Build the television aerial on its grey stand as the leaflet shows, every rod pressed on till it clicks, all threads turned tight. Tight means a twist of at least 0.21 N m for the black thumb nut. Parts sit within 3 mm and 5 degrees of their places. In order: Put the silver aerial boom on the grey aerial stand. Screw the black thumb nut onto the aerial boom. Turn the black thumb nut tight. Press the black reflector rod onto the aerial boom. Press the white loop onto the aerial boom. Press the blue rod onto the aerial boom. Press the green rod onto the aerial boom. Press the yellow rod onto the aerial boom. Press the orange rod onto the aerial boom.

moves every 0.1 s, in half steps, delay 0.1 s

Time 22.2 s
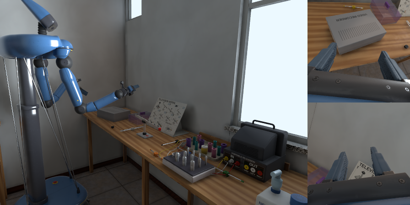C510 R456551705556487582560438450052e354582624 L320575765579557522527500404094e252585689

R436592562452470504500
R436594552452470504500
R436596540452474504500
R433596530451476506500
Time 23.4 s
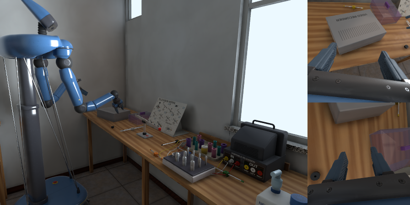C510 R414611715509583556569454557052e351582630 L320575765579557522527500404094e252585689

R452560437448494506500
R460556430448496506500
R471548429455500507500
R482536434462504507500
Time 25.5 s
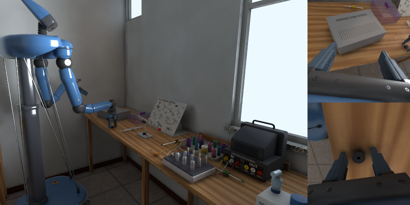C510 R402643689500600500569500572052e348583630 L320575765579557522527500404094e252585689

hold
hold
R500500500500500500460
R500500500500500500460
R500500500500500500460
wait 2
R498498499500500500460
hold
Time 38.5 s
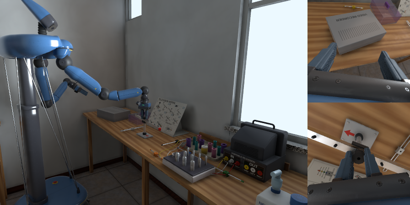C510 R479607641501600500412500547027e401554626 L320575765579557522527500404094e252585689

R500498500500608500500
R500498500501608498500
R500498500500610500500
R500498500502610501500
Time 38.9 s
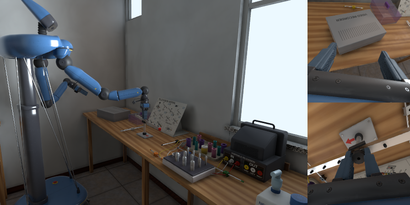C510 R479607641501600500475500597027e400554626 L320575765579557522527500404094e252585689

R500498500501608498500
R500498500501608498500
R500498500503610500500
R500498500503610500500
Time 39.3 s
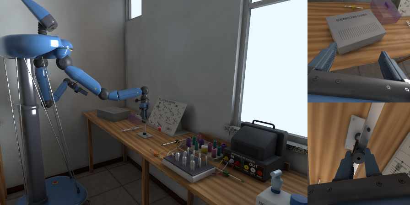C510 R479607641501600500554500584027e401554626 L320575765579557522527500404094e252585689

R500498500501610498500
R500498500501608498500
R500498500501608498500
R500498500501610498500
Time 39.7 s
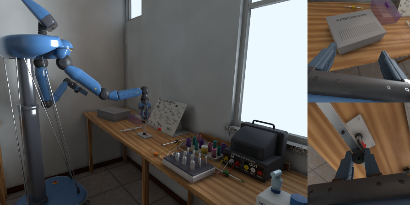C510 R479607641500600500599500517027e401554626 L320575765579557522527500404094e252585689

R500498500501610498500
R500498500501610498500
R500498500501604498510
R500498500501586498500
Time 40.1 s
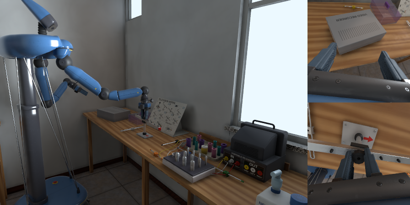C510 R479607641500600500579500438027e401554626 L320575765579557522527500404094e252585689

R500498500500558500500
R500498500500510500500
R498498499500464500500
R498500499500426500500
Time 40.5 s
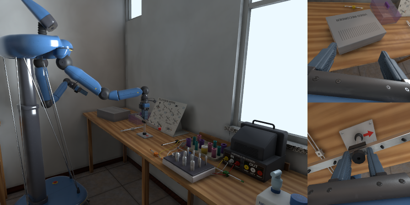C510 R480607641500600500546500411037e401553626 L320575765579557522527500404094e252585689

R500500500500402500500
R500500500500392500500
R500500500500390500500
R500500500500392500500
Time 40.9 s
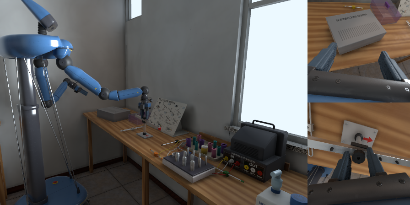C510 R479607641500600500592500461037e401554626 L320575765579557522527500404094e252585689

R500498500498392499500
R498498499498392499500
R497500500500390500500
R500500500500390500500
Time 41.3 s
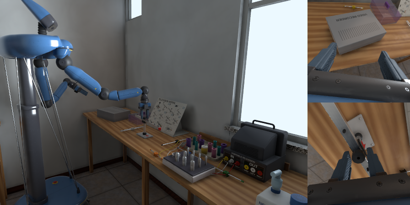C510 R479607641501600500591499542037e400554626 L320575765579557522527500404094e252585689

R500500500500392500500
R500500500500392500500
R500500500500392500500
R500498500498392499500
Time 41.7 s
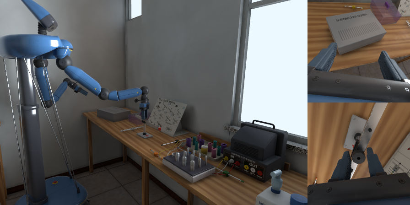C510 R479607641501600500540499591037e400554626 L320575765579557522527500404094e252585689

R498498499498390499500
R498500499499390502500
R500500500499392502500
R500498500498392499500
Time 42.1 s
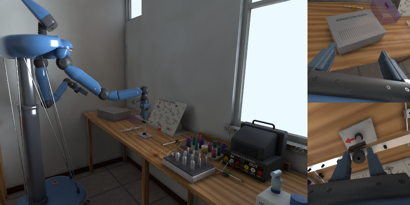C510 R479607641501600500451500587037e401554626 L320575765579557522527500404094e252585689

R500498500498390499500
R500500500500390500500
R500500500500392500500
R498500499500392500500
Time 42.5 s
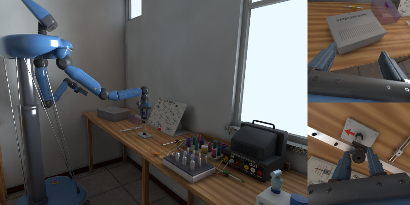C510 R479607641501600500403501522037e401554626 L320575765579557522527500404094e252585689

R500500500498390499500
R500498500498390499500
R499498502500392500500
R500500500500392500500
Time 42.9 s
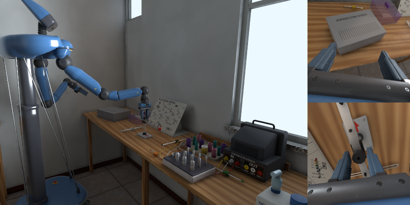C510 R480607641501600500412501452037e400554626 L320575765579557522527500404094e252585689

R500500500500394500464
R498500499498414499500
R498498499498440499500
R500498500500468500500
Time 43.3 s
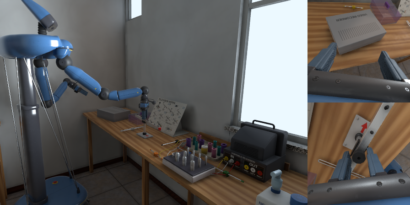C510 R479607641501600500479500402037e400554626 L320575765579557522527500404094e252585689

hold
R500500500500498500500
hold
hold
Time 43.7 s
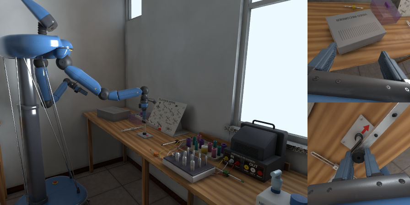C510 R479607641501600500493500400027e400554626 L320575765579557522527500404094e252585689

hold
R500500500500524500500
R500500500500550500500
R500500500500576500500
R500500500502598501500
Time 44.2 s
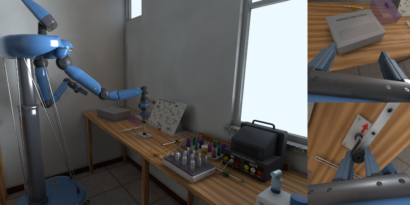C510 R479607641501600500475500403027e400554626 L320575765579557522527500404094e252585689

R500500500502606501500
R500500500500608500500
R500500500501610498500
R500500500503610500500
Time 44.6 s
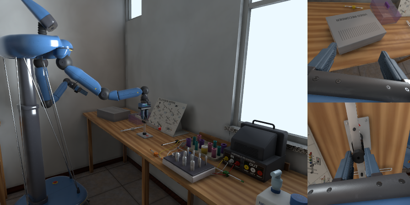C510 R479607641500600500415500448027e401554626 L320575765579557522527500404094e252585689

R500500500503608500500
R500500500501608498500
R500500500500610500500
R498500499500610500500
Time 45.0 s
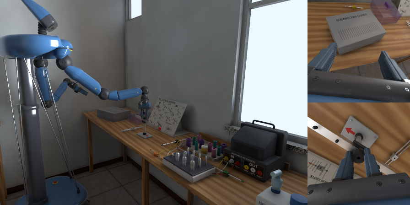C510 R479607641500600500404500528027e401554626 L320575765579557522527500404094e252585689

R498500499501608498500
R498500499500608500500
R498500499500610500500
R498500499501610498500
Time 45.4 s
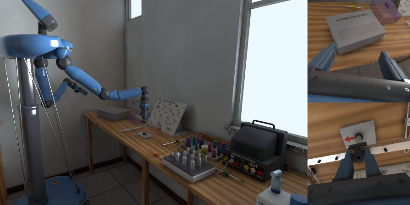C510 R480607641501600500455500590027e401554626 L320575765579557522527500404094e252585689

R498500499502610501500
R498500499502608501500
R500498500501608498500
R499498502503610500500
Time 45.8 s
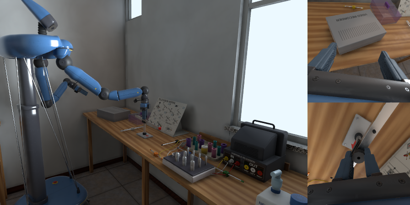C510 R480607641501600500536500593027e401554626 L320575765579557522527500404094e252585689

R499498502503610500500
R500498500501608498500
R500498500501608498500
R500498500501610498500
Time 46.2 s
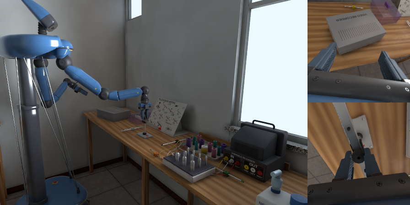C510 R479607641500600500593500537027e401554626 L320575765579557522527500404094e252585689

R500498500501610498500
R500498500501608498500
R500498500501608498500
R500498500501606498510
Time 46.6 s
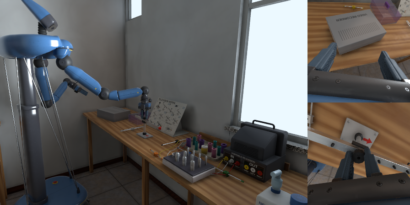C510 R479607641500600500590500456027e401553626 L320575765579557522527500404094e252585689

R500498500501586498509
R500498500501558498500
R500498500501510498500
R500498500501464498500
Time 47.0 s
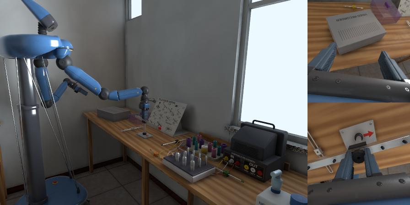C510 R479607641500600500546500411027e401554626 L320575765579557522527500404094e252585689

R500498500500426500500
R500498500498402499500
R500500500498392499500
R500500500500390500500
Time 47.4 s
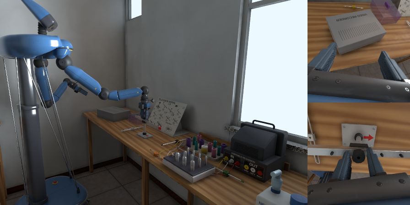C510 R479607641501600500582499443036e401554626 L320575765579557522527500404094e252585689

R500500500500390500500
R498500499500392500500
R497500500500392500500
R500500500500392500500
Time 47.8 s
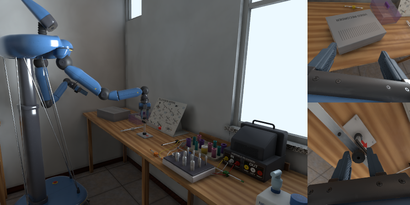C510 R479607641501600500597499522036e400554626 L320575765579557522527500404094e252585689

R500500500500390500500
R500498500498390499500
R500498500498392499500
R498500499499392502500
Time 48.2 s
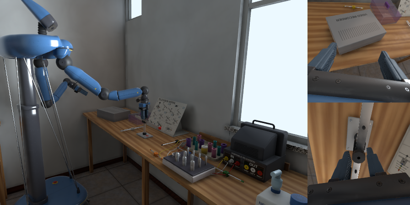C510 R479607641501600500549499587036e400554626 L320575765579557522527500404094e252585689

R498500499499390502500
R500500500500390500500
R500500500498392499500
R500498500498392499500
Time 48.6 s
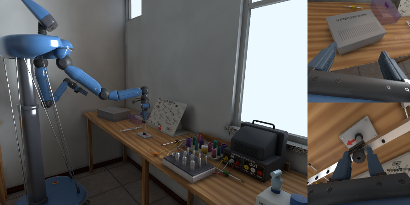C510 R479607641500600500469500595036e401554626 L320575765579557522527500404094e252585689

R499498502500392500500
R500500500500392500500
R500500500500390500500
R500498500500390500500
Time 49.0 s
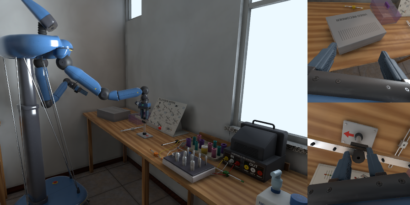C510 R479607641501600500409501542036e401554626 L320575765579557522527500404094e252585689

R500498500498392499500
R498500499498392499500
R498500499500392500500
R500500500500390500500
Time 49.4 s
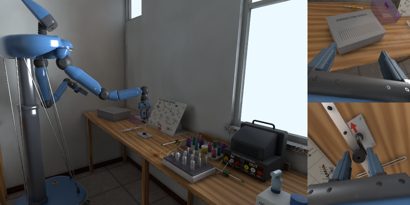C510 R479607641501600500408501462036e400554626 L320575765579557522527500404094e252585689

R500500500498390499500
R500500500498396499464
R500498500500414500500
R500498500500438500500
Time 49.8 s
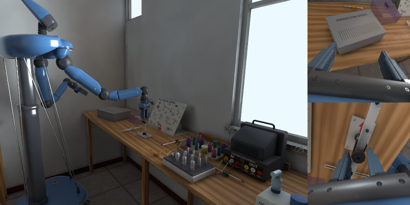C510 R479607641501600500465500406036e400554626 L320575765579557522527500404094e252585689

R500500500500468500500
R500500500500490500500
hold
hold
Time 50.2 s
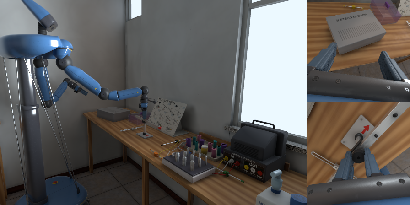C510 R479607641501600500493500400027e401554626 L320575765579557522527500404094e252585689

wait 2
R500500500500524500500
R500500500500550500500
R500500500500576500500
R500500500500598500500
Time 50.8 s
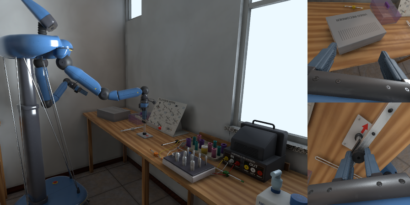C510 R479607641501600500481500402027e401554626 L320575765579557522527500404094e252585689

R500500500500606500500
R500500500500608500500
R500500500503610500500
R500500500503608500500
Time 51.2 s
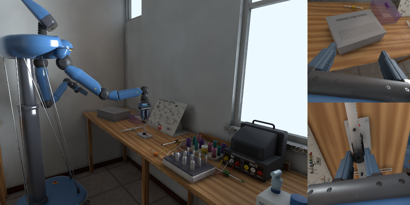C510 R479607641501600500415500448027e401554626 L320575765579557522527500404094e252585689

R500500500500608500500
R500500500500610500500
R500500500500610500500
R500500500500610500500
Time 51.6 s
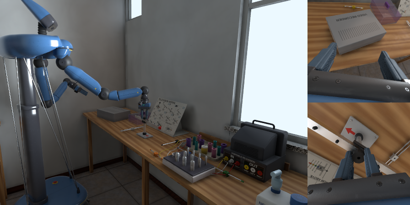C510 R479607641501600500404501528027e401554626 L320575765579557522527500404094e252585689

R500500500501608498500
R500500500501608498500
R500500500503610500500
R500500500503610500500
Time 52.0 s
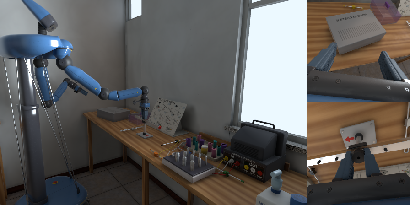C510 R479607641501600500455501589027e401554626 L320575765579557522527500404094e252585689

R500500500502608501500
R500500500502608501500
R500500500501610498500
R500498500501610498500
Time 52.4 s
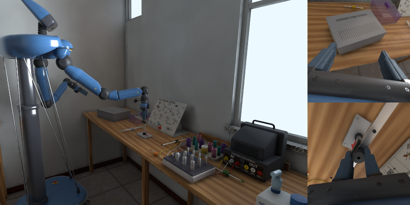C510 R479607641500600500535500594027e401554626 L320575765579557522527500404094e252585689

R500498500503608500500
R500498500503608500500
R500498500501610498500
R500498500501610498500
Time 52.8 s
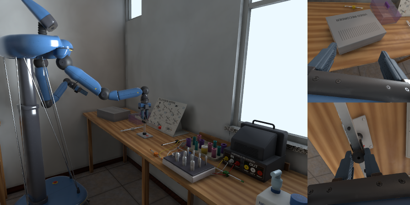C510 R479607641500600500593500537027e401554626 L320575765579557522527500404094e252585689

R500498500501608498500
R500498500501608498500
R500498500501610498500
R500498500501606498510
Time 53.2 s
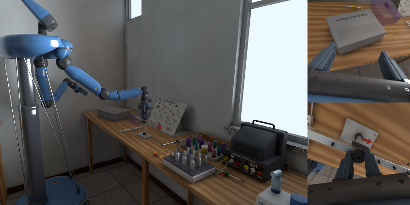C510 R479607641500600500590500457027e401554626 L320575765579557522527500404094e252585689

R500498500501586498500
R500498500500558500500
R500498500500510500500
R500498500500464500500
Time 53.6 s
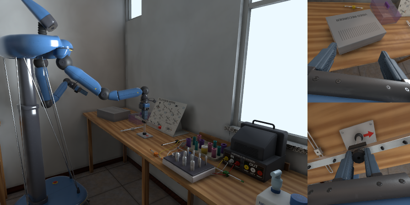C510 R479607641500600500546500411027e401554626 L320575765579557522527500404094e252585689

R498500499500426500500
R498500499500402500500
R500500500500392500500
R500500500500392500500
